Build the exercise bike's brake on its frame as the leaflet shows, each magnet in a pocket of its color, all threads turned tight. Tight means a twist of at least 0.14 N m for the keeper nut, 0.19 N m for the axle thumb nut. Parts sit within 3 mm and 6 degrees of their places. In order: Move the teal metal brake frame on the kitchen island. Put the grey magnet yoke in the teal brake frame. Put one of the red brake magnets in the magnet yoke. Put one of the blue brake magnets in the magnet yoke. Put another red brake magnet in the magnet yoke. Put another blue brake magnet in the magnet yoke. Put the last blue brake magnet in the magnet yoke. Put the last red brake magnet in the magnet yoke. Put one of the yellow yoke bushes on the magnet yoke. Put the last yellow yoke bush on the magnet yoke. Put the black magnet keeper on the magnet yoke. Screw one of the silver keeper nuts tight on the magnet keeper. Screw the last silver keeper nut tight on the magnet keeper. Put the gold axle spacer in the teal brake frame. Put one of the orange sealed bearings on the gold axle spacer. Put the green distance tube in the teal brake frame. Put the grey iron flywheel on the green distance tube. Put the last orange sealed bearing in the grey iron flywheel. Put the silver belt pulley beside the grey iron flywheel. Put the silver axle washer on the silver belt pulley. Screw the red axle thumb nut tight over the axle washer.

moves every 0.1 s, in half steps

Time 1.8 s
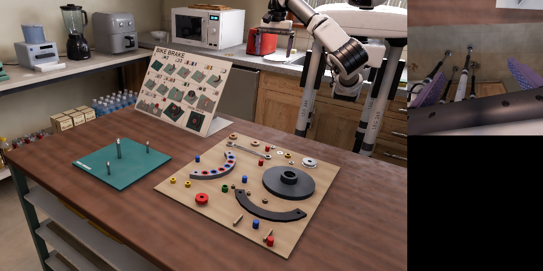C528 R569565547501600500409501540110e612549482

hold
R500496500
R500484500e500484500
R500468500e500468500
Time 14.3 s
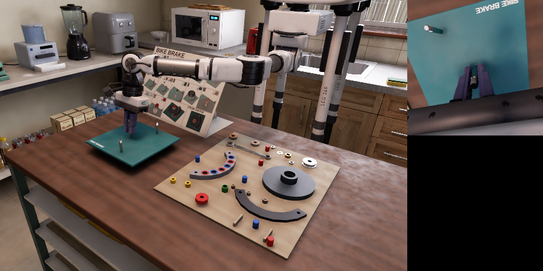C528 R440617476488598485419499559012e537562482

R513478534e507506497
R509476516e500496500
Re496490502
Re495490502
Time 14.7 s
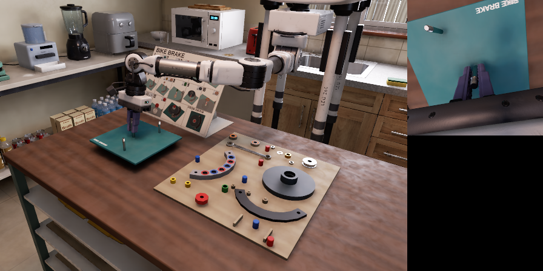C528 R441618478488598485419499559012e539564481

R503472503497500497500e494490505
Re494488505
Re495486504
Re499484503
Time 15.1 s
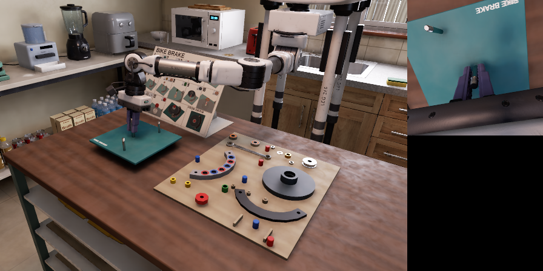C528 R441618479489598485419500559012e538564481

Re499486503
R503472503497500497500e502486504
Re500486504
Re500484504
hold
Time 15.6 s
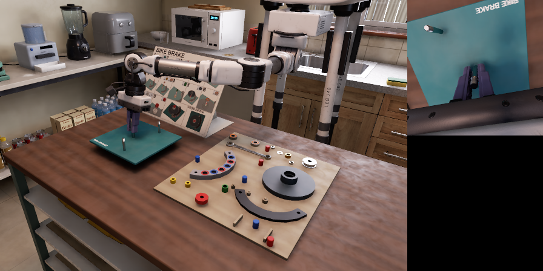C528 R441618479489598485419500559012e538564481

B500503500
B500510500
R505472502 B500520500
B500528500
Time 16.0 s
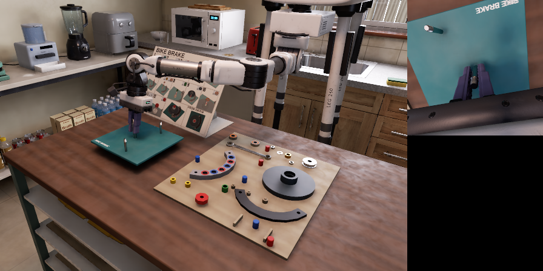C528 R444618477489598485419500559012e541564479

B501531501
B501530501
B501524500
B500515499
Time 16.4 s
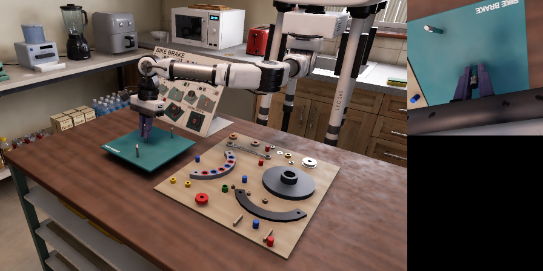C528 R455618468490598484419501559012e551564471

hold
hold
hold
hold
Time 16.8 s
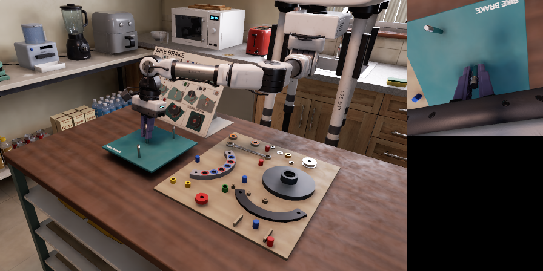C528 R455618469489598485419501559012e552564471

hold
hold
hold
R506472508
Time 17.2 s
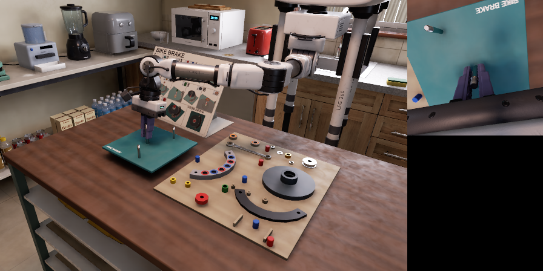C528 R455618468489598484419501559012e552564471

R509470516
R512466525
R513464534497498497500
R513472534
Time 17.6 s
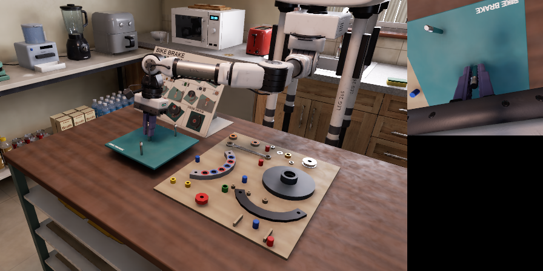C528 R457617472490598484419501558012e553563470

R511484530
R508496518
R507500510499500498500
R506496504
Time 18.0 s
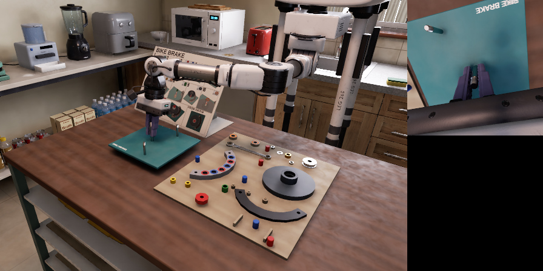C528 R458621476490598484418501558012e553565470

R504486505
hold
hold
hold
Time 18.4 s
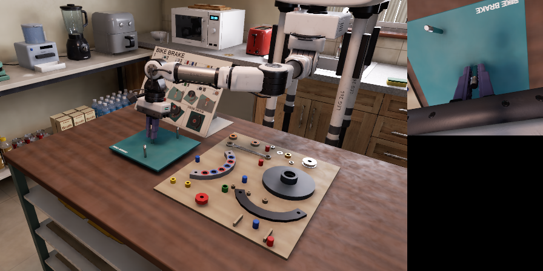C528 R458622476490598485418501558012e553565470

R505474502
hold
hold
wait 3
R504470505
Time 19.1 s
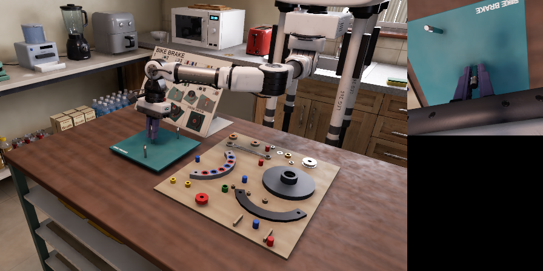C528 R458623476490598485418501558012e553565470

R504466505
R505464506
hold
hold
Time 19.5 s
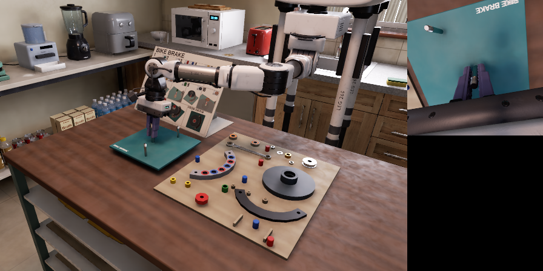C528 R458621477490598485418501558012e553565470

hold
R503480503
R503486503
R505490502
R503486503
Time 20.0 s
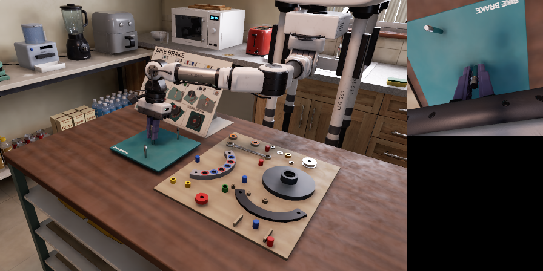C528 R458624476490598485418501558012e554566470

R503482503
R502500504499500503512
hold
hold
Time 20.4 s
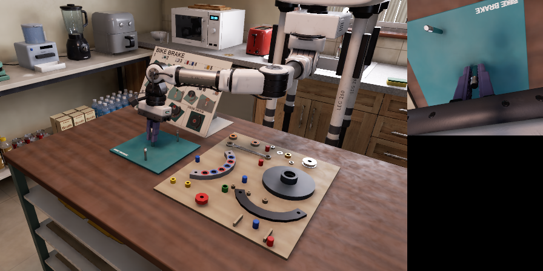C528 R458625476489598484418500558016e553567470

hold
R504508500
hold
hold
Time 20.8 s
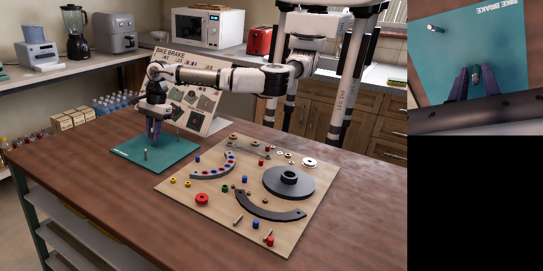C528 R459624476489598484418500558024e554566469

hold
hold
hold
hold
R500502500
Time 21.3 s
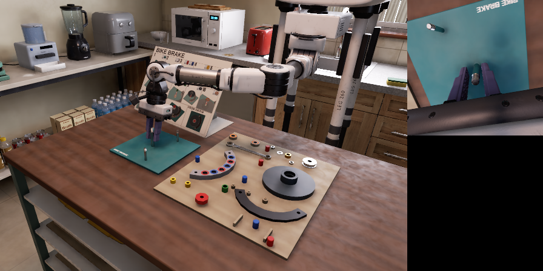C528 R459624477489598484418500558024e554567469

R497504499
R497506497
hold
hold
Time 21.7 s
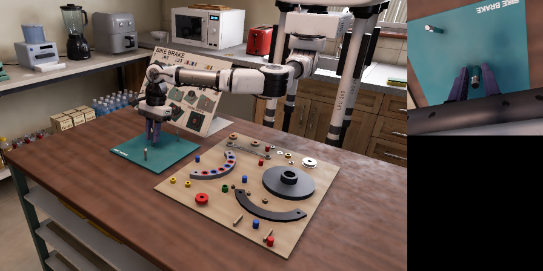C528 R458625476489598484418500558024e554567470

hold
R500482500
R500460500
R500434500
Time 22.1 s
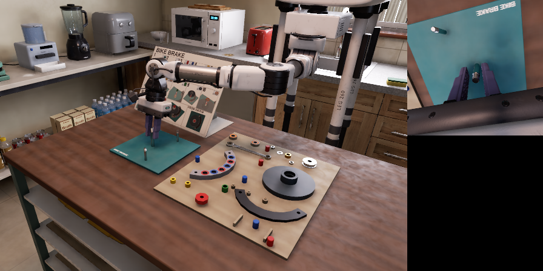C528 R458620476489598484418500558024e554565470

R503422501
R510436498501498497500
R520460491501498497517
R541484479504496498500
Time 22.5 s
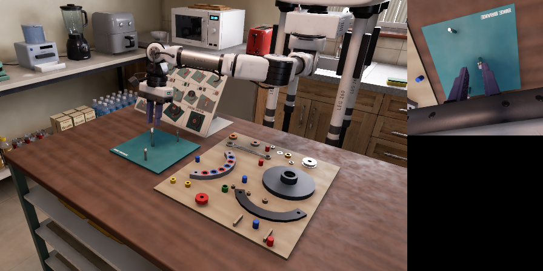C528 R460609475490598484418501557024e555559470

R562494472505496498500
R586500463506494495500e574512464
R601502456506494495500e591510463
R609512450509492496500e601512465
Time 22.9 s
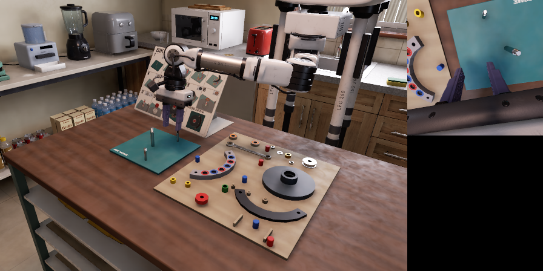C528 R480609467493599489415500553041e570560462

R612522451508492494500e601516472
R612534451508492494500e602524478
R612542451510492493500e603532484
R612546451510492493500e601530491
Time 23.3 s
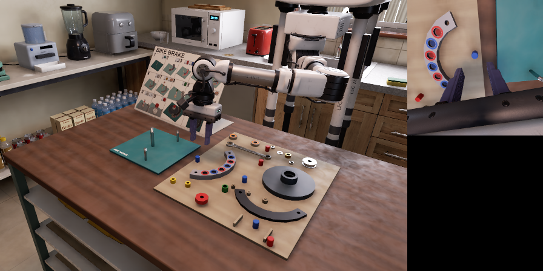C528 R503616456498600495412500548041e592565457

R608544453508492494500
R594538460507494497500
R575528468507494497500
R552520479
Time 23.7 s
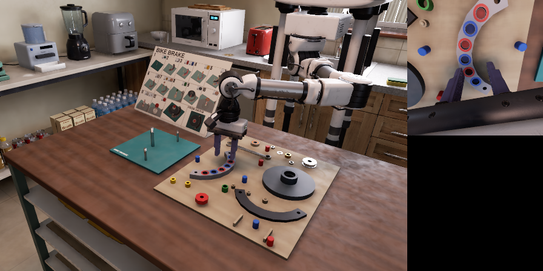C528 R521623448500600500410500544041e610569457

R531512486
R515504493
R505502498502498499500
R500500500
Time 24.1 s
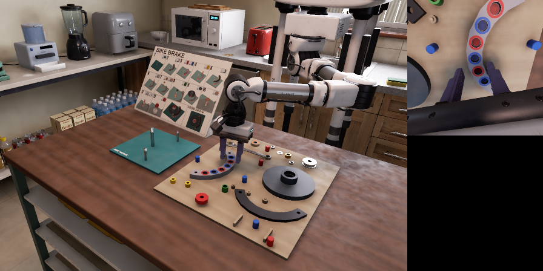C528 R524624447500600501410500544041e613570457

hold
R500500500
R500508500
R500518500
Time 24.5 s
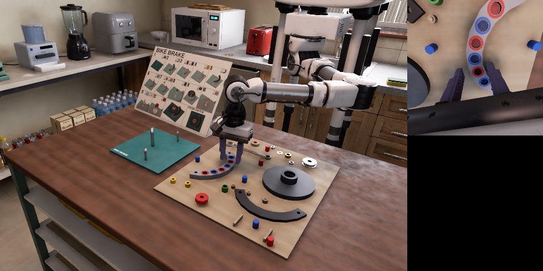C528 R524625447500600501410500543041e613570457

R498526501
R497528499
R499520498
R500512500
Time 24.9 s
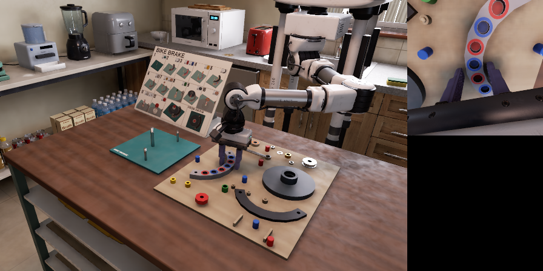C528 R524630447500600501410500543041e613573457

R500506500
hold
hold
R500500500500502500460
hold
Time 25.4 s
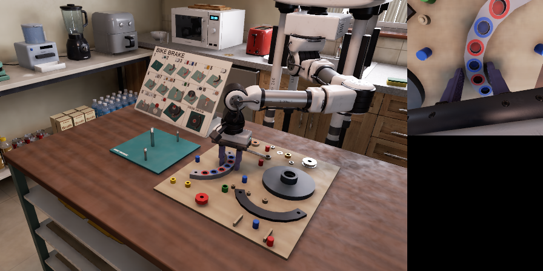C528 R524631447500600501410500544041e613573457

hold
hold
hold
hold
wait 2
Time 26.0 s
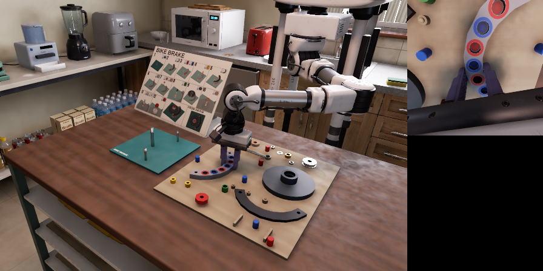C528 R524631447500600501410500544029e613573457

R500490500
R500478500
R496460502
R490446507500498500500
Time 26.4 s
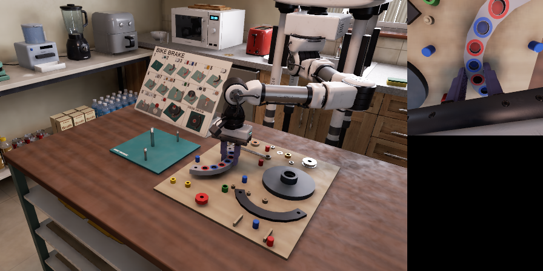C528 R523625447501600501410500544029e613571457

R468440517500496500500
R447444528500494500500
R418458542500494500500
R399476553500492500500
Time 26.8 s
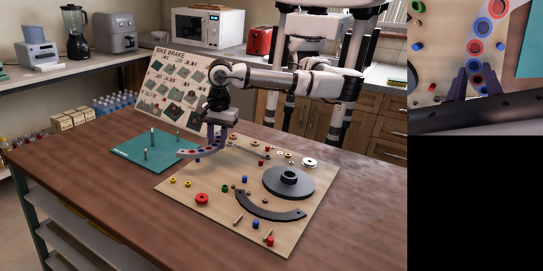C528 R510615454501600501408500540029e602565457

R387490560500490500500
R387498560498490501500
R397502553498490501500
R411504547501492502500
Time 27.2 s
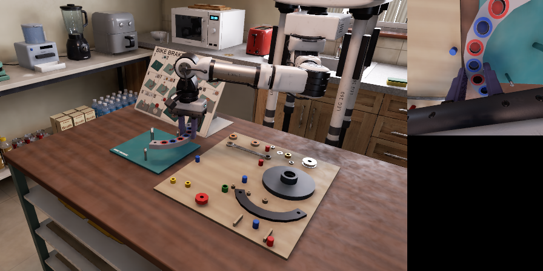C528 R488615466502600501406501533029e579563459

R436506533501494502500
R461508520
R482504508
hold
